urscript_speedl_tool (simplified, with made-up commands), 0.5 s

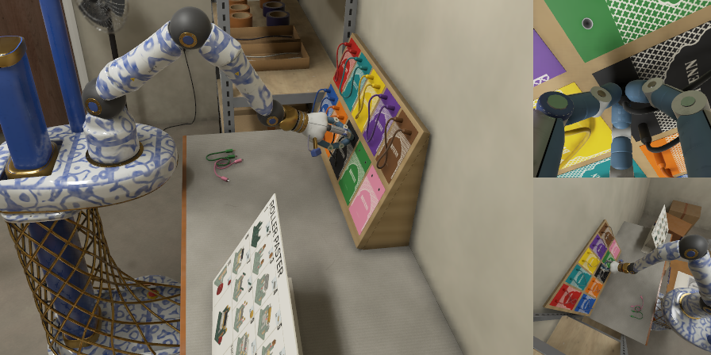R 229 791 1337, 88 42 20, -41 51 75, 6, tips 0 -9 146, 11 6 146, -10 5 147. Base. Camera 963, 0 57 82, 100 1 0

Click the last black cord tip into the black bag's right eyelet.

speedl(in_tool([0.000, 0.000, -0.013, 0.00, 0.00, 0.00]), a=5)
rq_move(213)
set_thumb([0.000, -0.044, 0.015])
set_index([0.045, 0.026, 0.023])
set_middle([-0.051, 0.029, 0.023])
set_base([0.000, 0.000, 0.000])
